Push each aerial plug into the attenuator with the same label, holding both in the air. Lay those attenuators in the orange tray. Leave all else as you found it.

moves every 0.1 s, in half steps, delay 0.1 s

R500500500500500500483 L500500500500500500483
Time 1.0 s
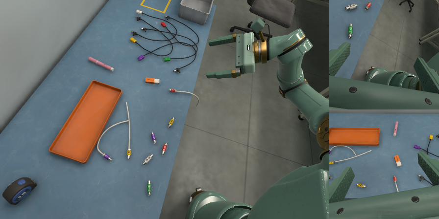C559 R551607361418554519512484598110e645631361 L526643245534552578592463484110e545645148

R502516504498500496500 L500502512498502506500
R502542510492500488470 L499508532496504512467
R502570518490498482500 L501514556492506516500
R501590524490498482482 L498518576491508520482
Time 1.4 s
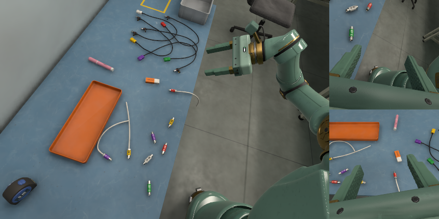C559 R551613363421559517511486598076e646632360 L526644249533556576593468483075e544644150

R501598526490500484500e505544466 L498518586491508520500
R499600526490500484483e501544466 L498520588491506520483
R499600526490498484500e499536470 L498522590492506518500
R499600526492498484500e499532474 L498522590494506516500
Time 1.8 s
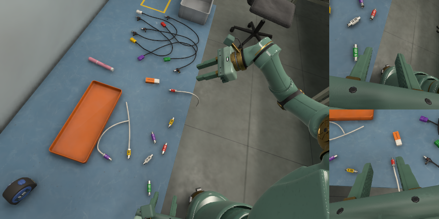C559 R551635369429570511508492599041e647640354 L526649268529565570596480479040e536642165

R497596524492500484500e495526480 L500524588494506518500
R493588520492500484500e488518486 L500530586494504518500
R494572516492500486500 L502532582494504518500
R496554510494500490500 L502534572494506516500
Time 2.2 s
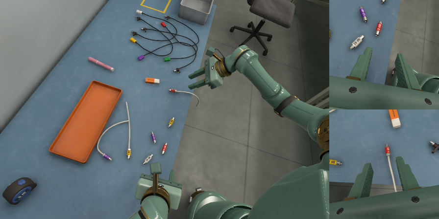C559 R550656374438578506507498600041e645646349 L526655287524572566596491475040e532640183

R498530506496500494500 L501532556494504514500
R498510502 L501526538496502512500
L503516522498502508500
hold
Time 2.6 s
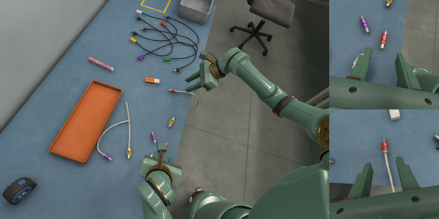C559 R549661375441581504506500600041e644646349 L526661298519576562596499472040e533637195

L500500500
hold
hold
hold
R480516501500502500493 L507516520500502500493e511508522
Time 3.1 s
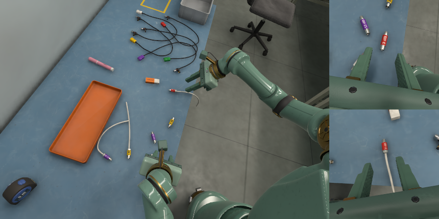C559 R549661375441581504507500600041e644646349 L526661299518577562596500472040e533637196

R458532505500506500486 L513532542500504500486e521510543
R450540507500508500500 L515542550500506500500
R456540505500508500500 L515542542500506502500
R468534503 L513536530
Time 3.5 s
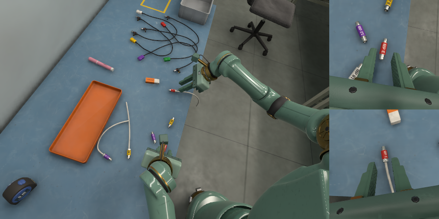C559 R542667376442581506510500599027e637649348 L528667306520577561595499469026e536638204

R480526501e478516485 L507526520
R488516500 L504516510
R496510500 L502510504
hold
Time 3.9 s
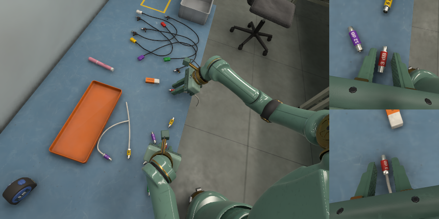C559 R537674377442581506512501599027e632652345 L530674311521577561595500468026e539639208

hold
hold
R500498498500500500474 L500500498500500500474
hold
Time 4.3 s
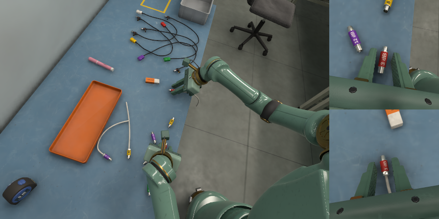C559 R537674377442581507512500599022e632652345 L530674311520577561595500468026e539640209

hold
R500500500 L502498500
R498486494 L498482498500500498500
R497460480 L492452498500498498500
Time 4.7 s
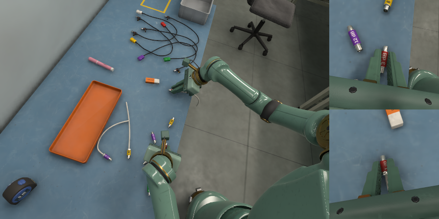C559 R537674376442581507512500599012e632652345 L530674311521577561595500468011e539640208

R493438464496504502500 L484434496500492492500
R489430450486510504500e486486516 L480434491498484482500
R486434440476516505500e480488511 L478442491499478474500
R486440438472520505500e482490512 L478450493499474470500
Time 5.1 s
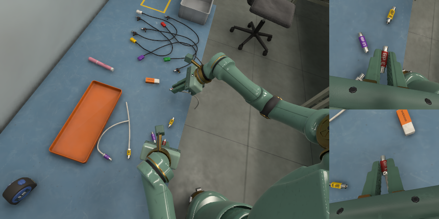C559 R535661368441580505517507598012e631649348 L526661310523575562597491476011e535635208

R486446436470520505500e482490512 L480456495499474472500
R486450432470520507500e480492507 L480462493499476472500
R484452428470520507500e480494505 L478464493499476472500
R482454425470520507500e474496503 L476466491499474472500
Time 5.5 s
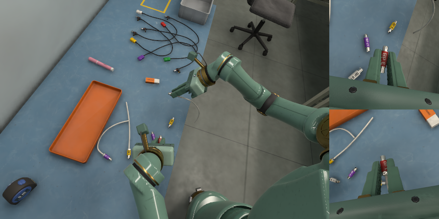C559 R531649351436577496533532589012e626647351 L521651308527570566594466497011e534633208

R482456425470520507500e470498501 L474466491499474472500
R482458423470520507500e468500497 L474468491499474472500
R480460421470520507500e464502493 L474470493499474472500
R480462421470520507500e460504487 L476472493499476472500
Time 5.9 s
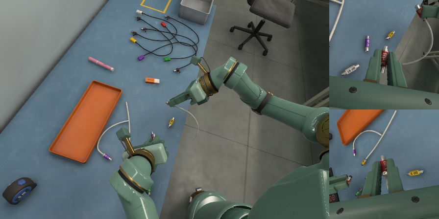C559 R527641337432573490543550576011e621647351 L516645307528565570585450513011e533632207

R480464423470520507500e456506483 L476474493499476472500
R480464423470520507500e455508479 L476474493499474472500
R480466425470520507500e453510473 L476476491499474472500
R480470427470520507500e453514467 L478478491499474472500
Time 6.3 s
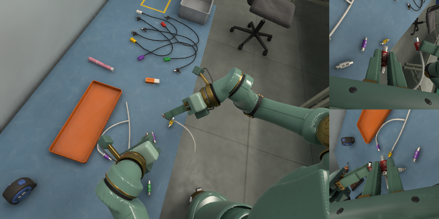C559 R522632318426566486551568553011e609648346 L510639305528560575566431530011e532631207

R480474431470520507500e453516461 L480480493499476472500
R480474435472522507500e455516457 L482480496499476474500
R480476439470522507500e459516453 L484480494499474474500
R479478445470520507500e465518449 L486482494499474472500
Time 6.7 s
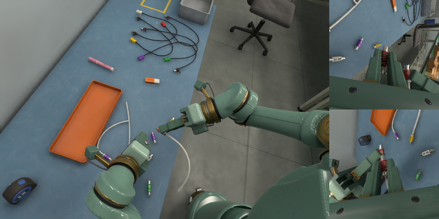C559 R517628306421559485553579531011e601651339 L506635304526556579546421540011e533632207

R481482453472518507500e473518447 L488486496499474472500
R481486461474518507500 L492486498499476472500
R485490470478516505500 L496486498499476472500
R491492480482514504500 L498488498499476474500
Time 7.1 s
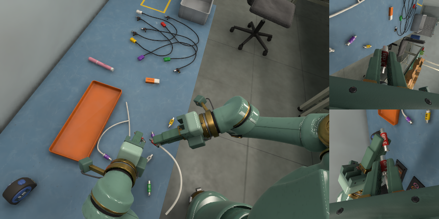C559 R512625296416552485552585504011e594655326 L503632303521551583516414548011e534634207

R494496488488508502500 L500490498499480478500e504508496
R498498494496502502500 L502492500498486484500e502506496
L502494500500490490500e502504498
L502498500
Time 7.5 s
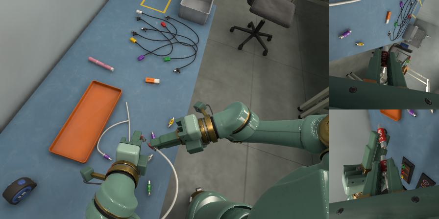C559 R511624294415550485551586498011e594656323 L503630303518549585500413550011e535636207

L502498500500500498500
hold
hold
hold
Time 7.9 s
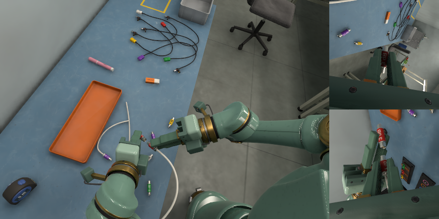C559 R511624294415550485551586498011e594656323 L503630303518549585498413550011e535636206

R498504504500502500500
R494510510502502500500
R492510510502502500500
R492506508502504500500
hold
